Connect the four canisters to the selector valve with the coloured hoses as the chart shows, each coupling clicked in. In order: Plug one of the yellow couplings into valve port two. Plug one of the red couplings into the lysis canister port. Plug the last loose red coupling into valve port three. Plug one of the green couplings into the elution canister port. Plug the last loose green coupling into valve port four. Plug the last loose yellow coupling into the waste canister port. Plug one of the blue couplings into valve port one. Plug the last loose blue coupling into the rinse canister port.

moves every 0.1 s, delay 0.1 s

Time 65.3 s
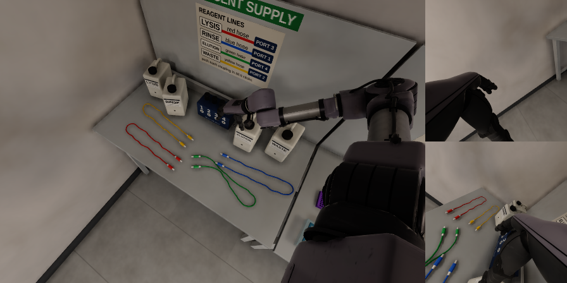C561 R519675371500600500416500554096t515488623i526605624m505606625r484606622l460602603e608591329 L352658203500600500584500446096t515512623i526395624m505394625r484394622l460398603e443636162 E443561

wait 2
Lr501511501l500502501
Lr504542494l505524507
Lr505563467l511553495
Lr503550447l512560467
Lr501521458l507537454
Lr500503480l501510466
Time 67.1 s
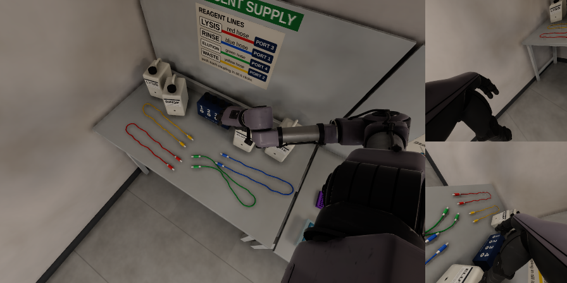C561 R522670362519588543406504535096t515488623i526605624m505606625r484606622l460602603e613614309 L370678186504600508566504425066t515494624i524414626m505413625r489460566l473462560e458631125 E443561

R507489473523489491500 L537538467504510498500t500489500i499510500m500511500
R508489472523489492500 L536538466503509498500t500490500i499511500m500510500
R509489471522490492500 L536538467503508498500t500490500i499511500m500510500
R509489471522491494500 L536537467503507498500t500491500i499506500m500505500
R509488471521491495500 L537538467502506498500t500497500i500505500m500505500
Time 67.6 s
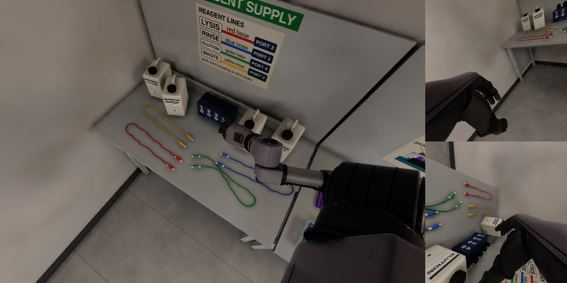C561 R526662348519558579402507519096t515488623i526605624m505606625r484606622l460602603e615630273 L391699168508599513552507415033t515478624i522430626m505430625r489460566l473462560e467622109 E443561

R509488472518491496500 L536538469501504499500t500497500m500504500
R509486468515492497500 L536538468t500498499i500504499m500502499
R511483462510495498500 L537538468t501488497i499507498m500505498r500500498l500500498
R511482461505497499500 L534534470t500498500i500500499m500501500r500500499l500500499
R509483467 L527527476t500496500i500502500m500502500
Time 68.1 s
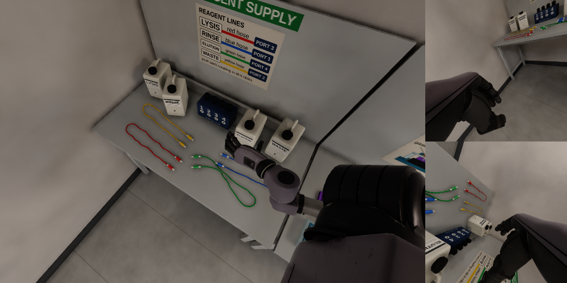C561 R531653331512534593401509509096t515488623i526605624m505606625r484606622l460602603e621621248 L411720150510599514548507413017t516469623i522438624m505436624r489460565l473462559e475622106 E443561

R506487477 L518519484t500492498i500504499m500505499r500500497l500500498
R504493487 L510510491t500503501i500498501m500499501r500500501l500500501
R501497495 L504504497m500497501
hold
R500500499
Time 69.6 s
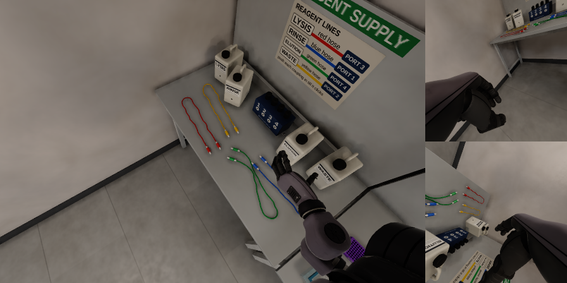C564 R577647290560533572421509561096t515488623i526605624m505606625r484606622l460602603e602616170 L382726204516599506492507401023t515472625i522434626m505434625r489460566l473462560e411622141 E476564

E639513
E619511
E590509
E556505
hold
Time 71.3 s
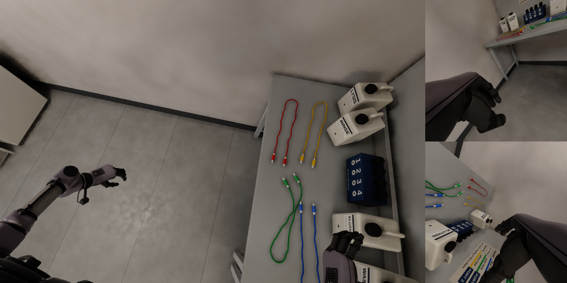C568 R594646226593533513483509598096t515488623i526605624m505606625r484606622l460602603e533615120 L392725292516599494428507431023t515472625i522434626m505434625r489460566l473462560e372621225 E518568

B518467434
B519465429
B520464426
B520464427
B519465430
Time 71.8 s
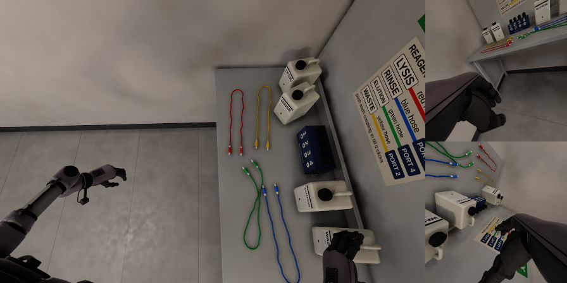C568 R594646226593533514482509598096t515488623i526605624m505606625r484606622l460602603e533615120 L392725292516599494428507431023t515472625i522434626m505434625r489460566l473462560e371621225 E518568

B518467434
B516471441
B513477452
B510482463
B507488475
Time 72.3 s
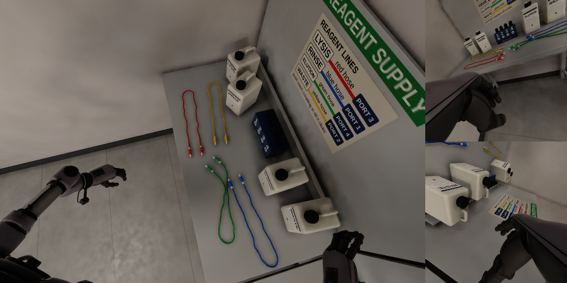C568 R594646226593533514482509598096t515488623i526605624m505606625r484606622l460602603e533615120 L392725292516599493428507431023t515472625i522434626m505434625r489460566l473462560e371621225 E518568

B503494488
B503498493
B507498486
B514495473
B521491460
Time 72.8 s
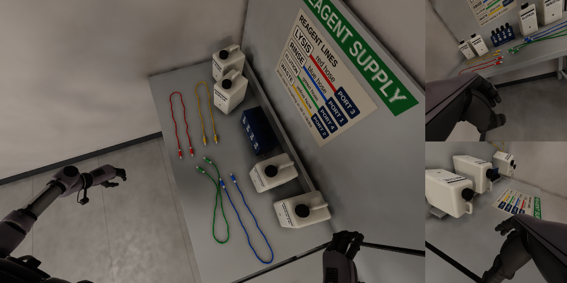C568 R594646226593533513483509598096t515488623i526605624m505606625r484606622l460602603e533615120 L392725292516599494428507431023t515472625i522434626m505434625r489460566l473462560e372621225 E518568

B526488450
B531486440
B535484432
B536483429
B537482427
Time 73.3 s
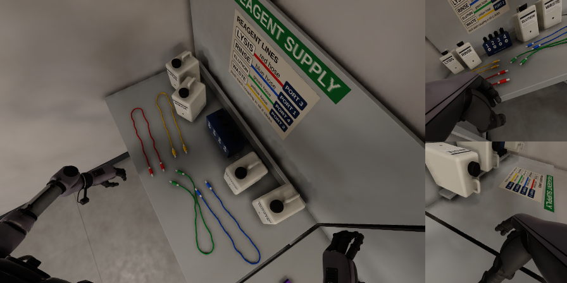C568 R594646226593533514482509598096t515488623i526605624m505606625r484606622l460602603e533615120 L392725292516599494428507431023t515472625i522434626m505434625r489460566l473462560e371621225 E518568

B537482425
B535483430
B533484434
B529486442
B524489452
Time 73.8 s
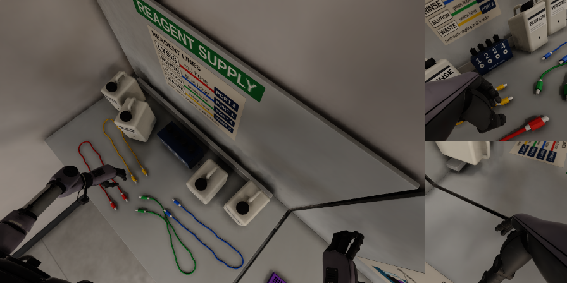C568 R594646226593533514482509598096t515488623i526605624m505606625r484606622l460602603e533615120 L393725292516599494428507431023t515472625i522434626m505434625r489460566l473462560e371621225 E518568

B520491462
B514494473
B507497486
hold
hold
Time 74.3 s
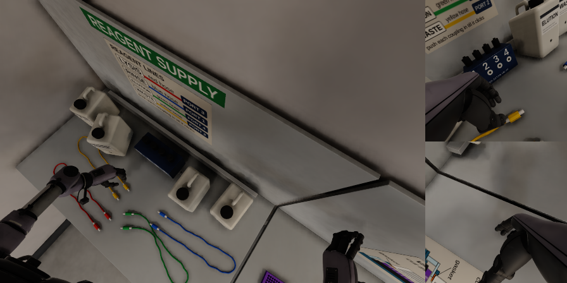C568 R594646226593533513483509598096t515488623i526605624m505606625r484606622l460602603e533615120 L392725292516599493428507431023t515472625i522434626m505434625r489460566l473462560e371621225 E518568

hold
hold
L503507496
L506514492500499500500
L507517492
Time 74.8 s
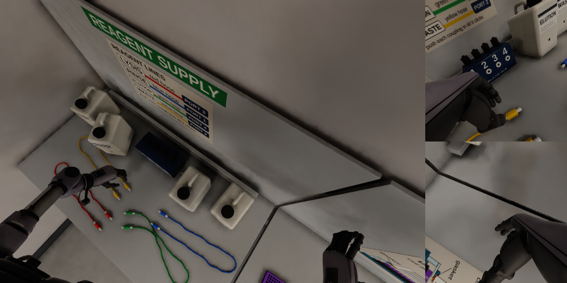C568 R594646226593533513483509598096t515488623i526605624m505606625r484606622l460602603e533615120 L394728290516599494428507431023t515472625i522434626m505434625r489460566l473462560e373623224 E518568

L504516494
L501514498
L500513499
L501510500
L501507500
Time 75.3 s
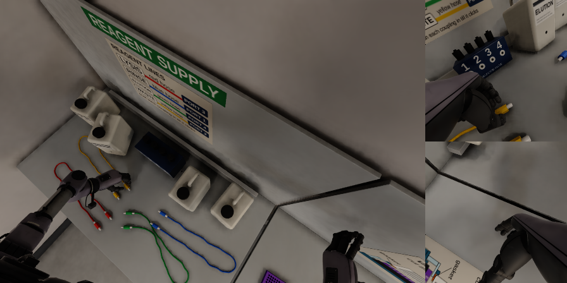C568 R594646226593533513483509598096t515488623i526605624m505606625r484606622l460602603e533615120 L395736289516599494428507431023t515472625i522434626m505434625r489460566l473462560e379629226 E518568

L500503500
hold
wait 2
Lt500497500i500502500m500502500
L500501500t500494500i499506500m500505500
Lm500505500
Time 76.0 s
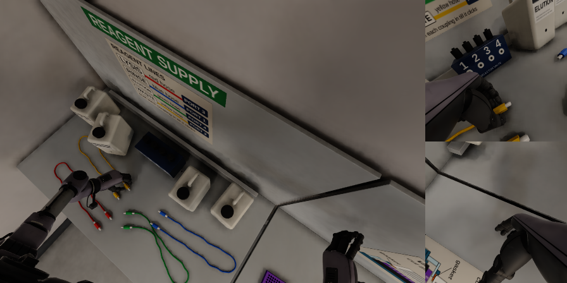C568 R594646226593533513483509598096t515488623i526605624m505606625r484606622l460602603e533615120 L395737289516599494428507431021t516471625i522435626m505435625r489460566l473462560e380630226 E518568

Lt499495500i499506500m500505500
Lt499495500i499506500m500505500
L500501500t499500500i500501500m500505500
Lt501485495i499508497m500506497r500500499l500500499
Lt503471487i499515493m500512493r500500497l500500497
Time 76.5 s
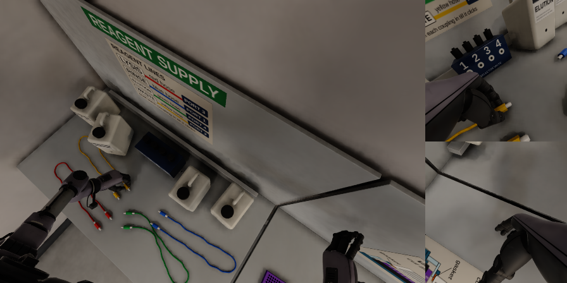C568 R594646226593533513483509598096t515488623i526605624m505606625r484606622l460602603e533615120 L395737289516599494428507431012t515468625i521441626m505441626r489460566l473462560e380630226 E518568

Lt505461480i498520491m500517490
Lr500500497l500500497
Li498521491r500500497l500500498
Lm500518490l500500498
Lr500500497l500500498
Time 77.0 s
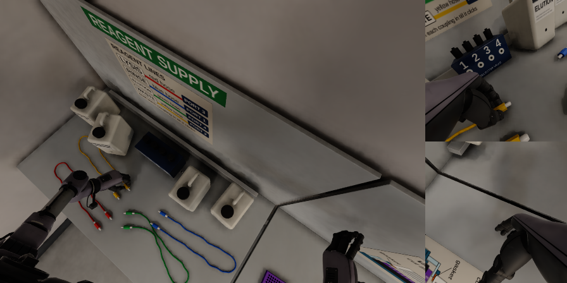C568 R594646226593533513483509598096t515488623i526605624m505606625r484606622l460602603e533615120 L395737289516599494428507431008t515465624i521441626m505441625r489460561l473462556e380630226 E518568

hold
Lr500499497l500499498
L500499500500499500500
L501490501500498500500
L502480502499496500500r500499498l500499498
L504480502499489501500
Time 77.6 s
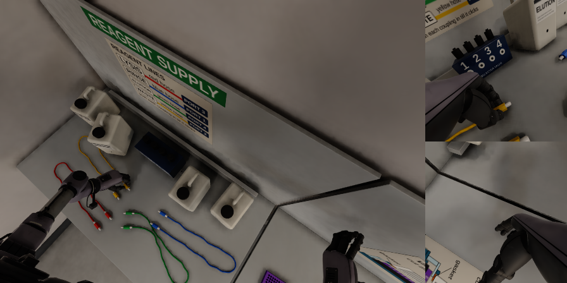C568 R594646226593533513483509598096t515488623i526605624m505606625r484606622l460602603e533615120 L395734289516599494430507429008t515465624i521441626m505441625r488459557l473461553e376627223 E518568

L506485502498483501500
L507490502498481501500
L506493504499482501500
L505495503499484501500
L505496502499484501500
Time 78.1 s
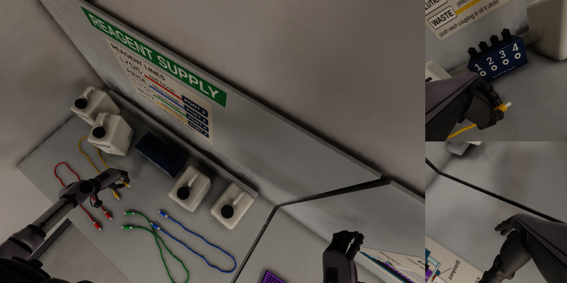C568 R594646226593533513483509598096t515488623i526605624m505606625r484606622l460602603e533615120 L398727291516599495454503411008t515465624i521441626m505441625r488458556l472461551e375624213 E518568

L505497502499484501500
L505497503499484500500
L505497503499483500500
L505498502498482501500
L506499502498481501500
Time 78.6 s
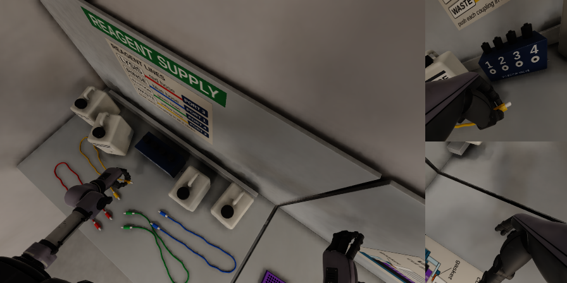C568 R594646226593533513483509598096t515488623i526605624m505606625r484606622l460602603e533615120 L401724292516599497484500401008t515465624i521441626m505441625r488458556l472461551e383629204 E518568

L506499504498480500500
L506499505498477500500
L507499505498475500500
L509499506497473499500
L510499507497470499500
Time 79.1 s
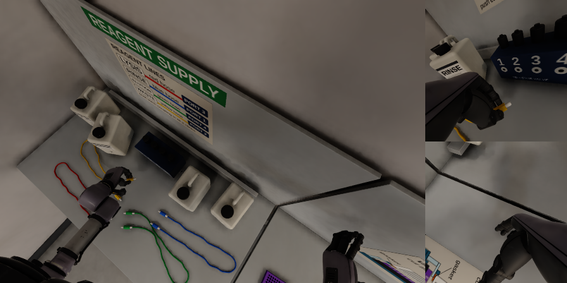C568 R594646226593533513483509598096t515488623i526605624m505606625r484606622l460602603e533615120 L404724295517598499526495404008t515465624i521441626m505441625r488458556l472461551e394636201 E518568

L511500508497468499500
L512502508497468498500
L511503510498470498500t507464481i498522490r500499500l500499500
L510503510498477499500
L507503508498486499500
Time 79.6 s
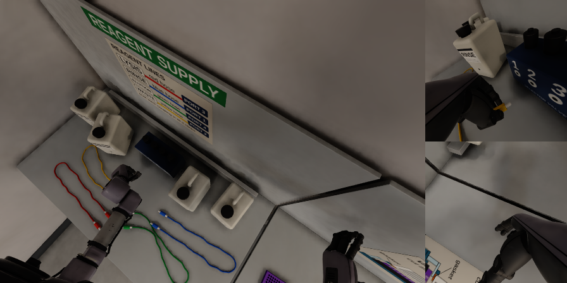C568 R594646226593533513483509598096t515488623i526605624m505606625r484606622l460602603e533615120 L410724300520598505574489433008t515465624i521441626m505441625r488458556l472460551e410645205 E518568

L505503505
L502502502500499500500
L501501501
hold
hold
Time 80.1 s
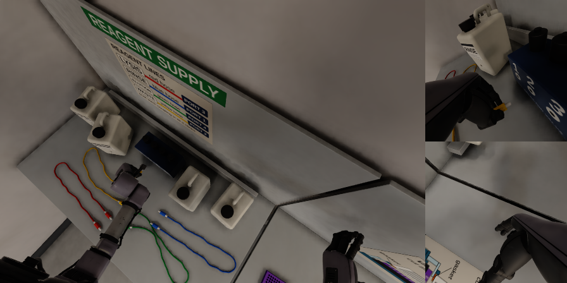C568 R594646226593533513483509598096t515488623i526605624m505606625r484606622l460602603e533615120 L412725302520598506579488440008t515465624i521441626m505441625r488457556l472460551e413647207 E518568

L506499508
L512499517
L516499521499499501500
L514499518
L510500513500500500500
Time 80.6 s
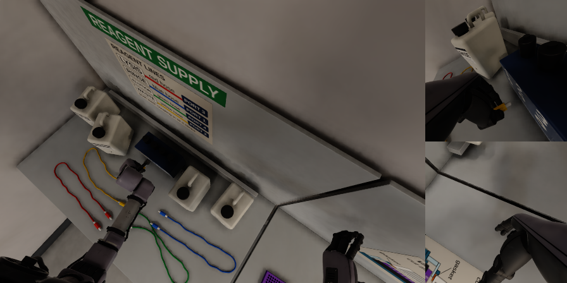C568 R594646226593533513483509598096t515488623i526605624m505606625r484606622l460602603e533615120 L417725308519598505580488441008t515465624i521441626m505441625r488457556l472460551e419649214 E518568

L506500509
L504500505
L503500504
L503500504
L503499504
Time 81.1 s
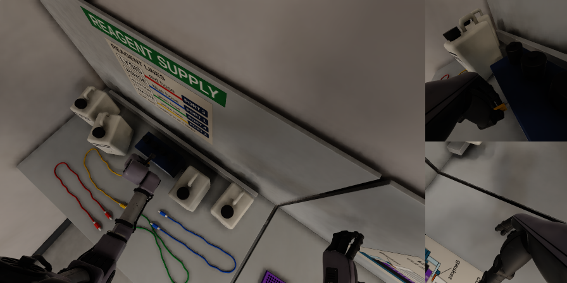C568 R594646226593533513483509598096t515488623i526605624m505606625r484606622l460602603e533615120 L420725312519598506579488440008t515465624i521441626m505441625r488457556l472460551e422650217 E518568

L502499504
hold
hold
L502499503
L503499503
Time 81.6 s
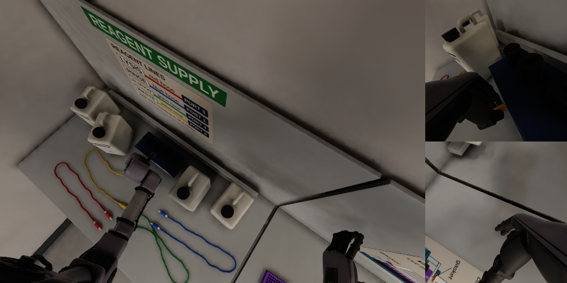C568 R594646226593533513483509598096t515488623i526605624m505606625r484606622l460602603e533615120 L421725313519598505579488440008t515465624i521441626m505441625r488457556l472460551e422650218 E518568

L504499505
L505499507
L506498509
L507498510
L508497510
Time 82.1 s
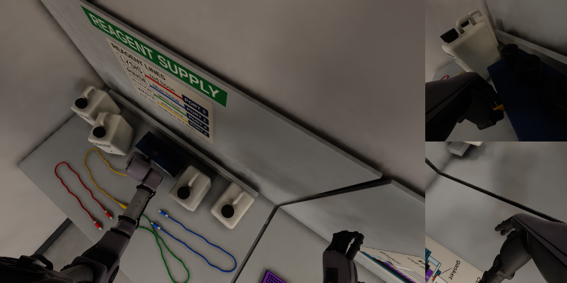C568 R594646225593533513483509598096t515488623i526605624m505606625r484606622l460602603e533615120 L421725315519598505580488441008t514465624i521442626m505441625r488457556l472460551e424651220 E518568

L507497509
L507498509
hold
hold
L503499503t506463481i498521491
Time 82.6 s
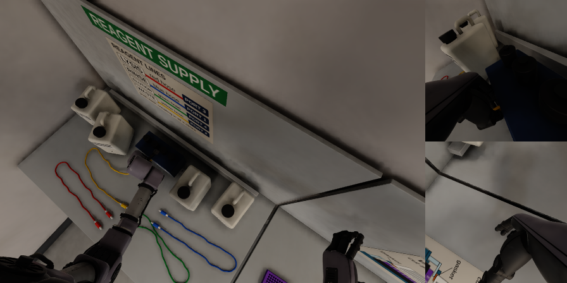C568 R594646225593533513483509598096t515488623i526605624m505606625r484606622l460602603e533615120 L422725315518598504580488441008t514465624i521442626m505441625r488457556l472460551e425651221 E518568

L499500499
L498500498
L498501497
hold
hold
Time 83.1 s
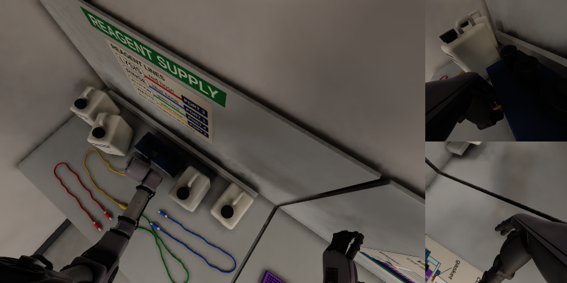C568 R594646226593533513483509598096t515488623i526605624m505606625r484606622l460602603e533615120 L421725314519598506579488440008t514465624i521441626m505441625r488457556l472460551e423651219 E518568

L499500499t504471487i499516493m500514493
L500500500t501490497i500506498m500505498
Lt500501500i500499500m500499500
L500500500
Li500499500
Lt500500499m500499500
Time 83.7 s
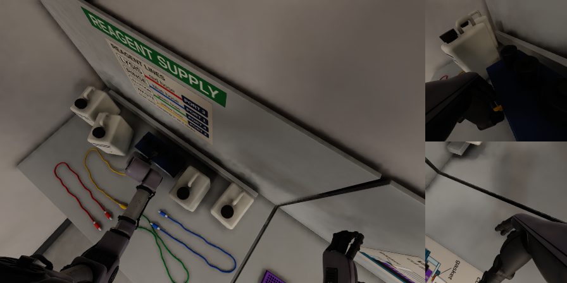C568 R594646226593533513483509598096t515488623i526605624m505606625r484606622l460602603e533615120 L422725315519598506579488440013t515467624i522439626m505439626r488457556l472460551e423651219 E518568

Lt500502500i500497500m500497500
Lt500506500i501493500m500493500r500501503l500501502
Lt500506500i501494499m500495499r500501505l500501504
Lt500503500i500497500m500498500r500501505l500501504
L497495496r500501505l500501505
L492486489i500501500r500501505l500501504
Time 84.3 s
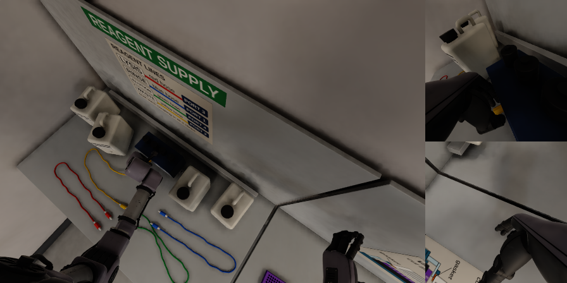C568 R594646226593533513483509598096t515488623i526605624m505606625r484606622l460602603e533615120 L421725314519598506579488440025t514473624i522433626m505434625r488458561l473461555e422651218 E518568

L484483477498502500500r500501504l500501503
L477487465494507498500l500501502
L474495457490512497500
L475504453487516496500
L478511452486519494500
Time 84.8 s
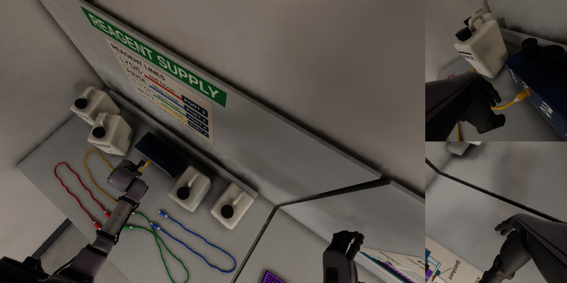C568 R594646226593533513483509598096t515488623i526605624m505606625r484606622l460602603e533615120 L411719297522597493571479432023t514472624i522434625m505434625r489460566l473462559e403642204 E518568

L478513452486520492500
L479513453487521491500
L479511453489522490500
L480509455491522489500
L481508456493523488500
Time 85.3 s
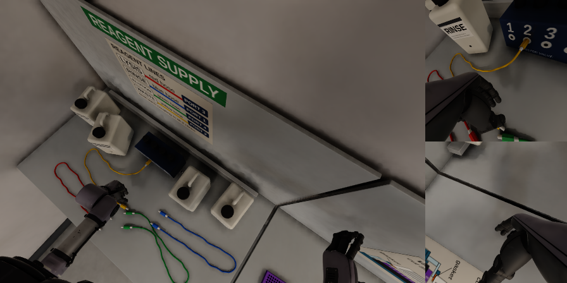C568 R594646226593533513483509598096t515488623i526605624m505606625r484606622l460602603e533615120 L400725269526588461535453419023t514472624i522434625m505434625r489460566l473462559e381626199 E518568

L482506460495522488500
L484504465497520488500
L485502469500520487500
L486501473502518487500
L488500480504516489500
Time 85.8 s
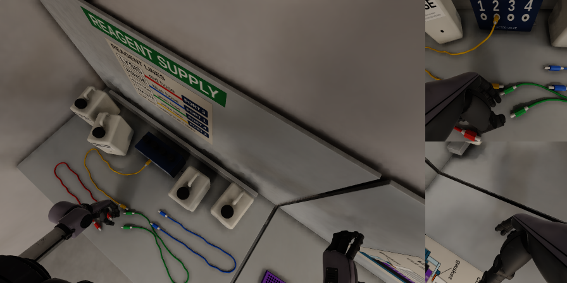C568 R594646226593533513483509598096t515488623i526605624m505606625r484606622l460602603e533615120 L391727248526580445489446416023t514472624i522434625m505434625r489460566l473462559e369613202 E518568

L489499484506515490500
L490498488507513490500
L491498493509512491500
L492498498511512492500
L492498501512511493500
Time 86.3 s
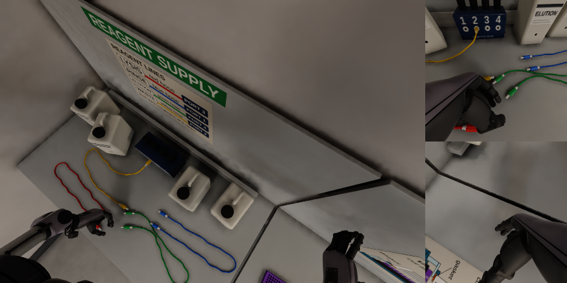C568 R594646226593533513483509598096t515488623i526605624m505606625r484606622l460602603e533615120 L386726241526582450459462417023t514472624i522434625m505434625r489460566l473462559e364607208 E518568

L491497506514510494500
L491497512517510496500
L491498517519509498500
L489498523521509501500
L488498526520508503500
